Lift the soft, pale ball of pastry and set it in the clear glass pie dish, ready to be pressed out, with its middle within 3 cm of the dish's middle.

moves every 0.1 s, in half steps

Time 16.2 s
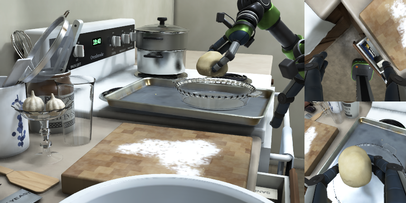C516 R543546515437577488482501598047t500468646i512532647m488532647e644550561 L564552395500600500455500589126t500575645i512426647m488426647e644512425

R518510546
hold
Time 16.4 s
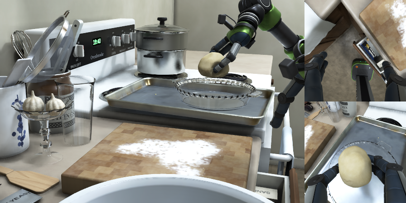C516 R545547521437577489483500599047t500468646i512532647m488532647e648550563 L564552395500600500455500589126t500575645i512426647m488426647e644512425

hold
hold
hold
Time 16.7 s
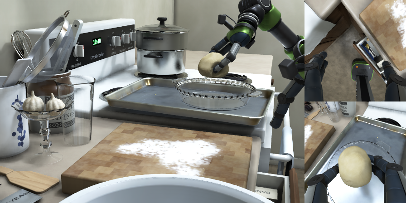C516 R544548521437577489483500599047t500468646i512532647m488532647e648551563 L564553395500600500455500589126t500575645i512426647m488426647e644512425

hold
hold
R502498500
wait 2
R505518509
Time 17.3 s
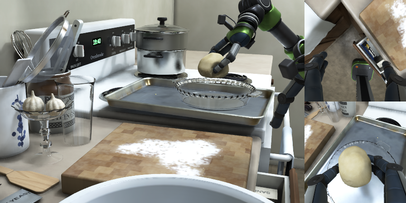C516 R544548521437577489483500599047t500468646i512532647m488532647e648551563 L564553395500600500455500589126t500575645i512426647m488426647e644512425

R509540518
R514570525
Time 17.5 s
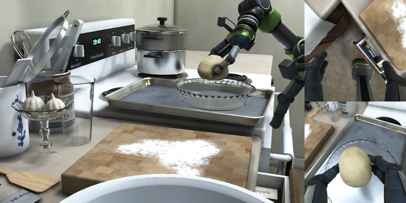C516 R545550522437577489483500599047t500468646i512532647m488532647e650551563 L564553395500600500455500589126t500575645i512426647m488426647e644512425

R514584527
R511580520
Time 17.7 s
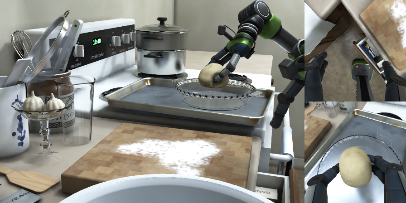C516 R546557524437577489483500599047t500468646i512532647m488532647e655551565 L564552395500600500455500589126t500575645i512426647m488426647e644512425

R508564514
R505548507
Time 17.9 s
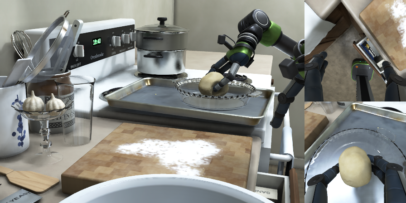C516 R546563525437577489483500599047t500468646i512532647m488532647e658551565 L564552395500600500455500589126t500575645i512426647m488426647e644512425

R503540505
R504524503
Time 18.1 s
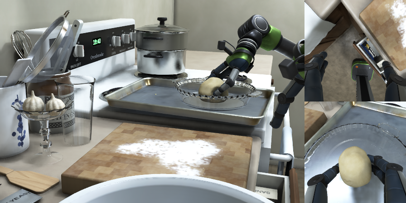C516 R546567526437577489483500599047t500468646i512532647m488532647e659551566 L564553395500600500455500589126t500575645i512426647m488426647e644512425

hold
hold
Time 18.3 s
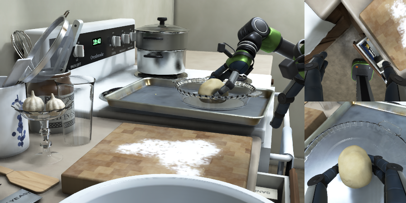C516 R546568526436576489483500599047t500468646i512532647m488532647e660551566 L564552395500600500455500589126t500575645i512426647m488426647e644512425

hold
L502498502
hold
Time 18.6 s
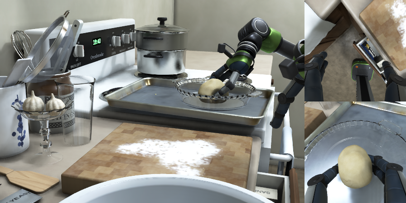C516 R546569526437577489483500599047t500468645i512532647m488532647e660551566 L564552395500600500455500589126t500575645i512426647m488426647e644512425

R502502500t500499500i500501500m500501500
Rt500490501i500509501m500509501
Rt500481500i500518500m500518500
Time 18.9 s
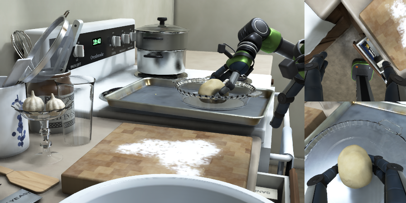C516 R547569526437577489483500599051t500466646i512534647m488534647e660551566 L564552395500600500455500589126t500575645i512426647m488426647e644512425

Rt500479500i500520500m500520500
Rm500519499
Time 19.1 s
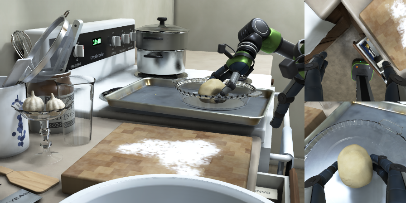C516 R547569526437577489483500599077t500452646i512547647m488546647e660551566 L564552395500600500455500589126t500575645i512426647m488426647e644512425

R500498502m500514498
Rm500507499
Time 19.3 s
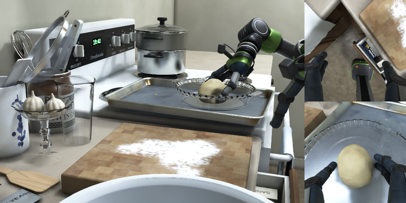C516 R546569526437577489483500599091t500446646i512553647m488556647e660551566 L564552395500600500455500589126t500575645i512426647m488426647e644512425

Rm500499500
R506488503t500497500i500503500m500499501
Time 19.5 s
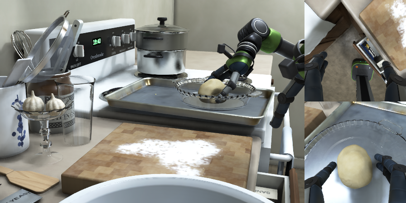C516 R546569526437577489483500599093t500445646i512554647m488558646e660551566 L564552395500600500455500589126t500575645i512426647m488426647e644512425

R509468504500502500500
R521440506t500495500i500505500m500503501
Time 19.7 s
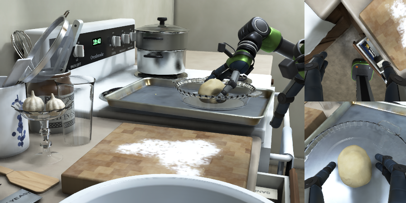C516 R547567526437577489483500599095t500444646i512555647m488557647e660551566 L564552395500600500455500589126t500575645i512426647m488426647e644512425

R532414506m500502500
R545398508t500495500i500505500m500504500
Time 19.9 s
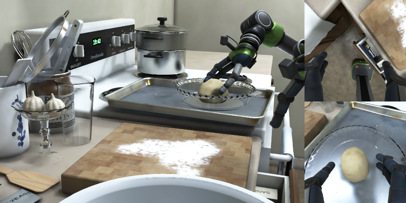C516 R548563526437577490484500599099t500442646i512557647m488558647e660551566 L564552395500600500455500589126t500575645i512426647m488426647e644512425

R553394509
R555404510t500495500i500505500m500505500
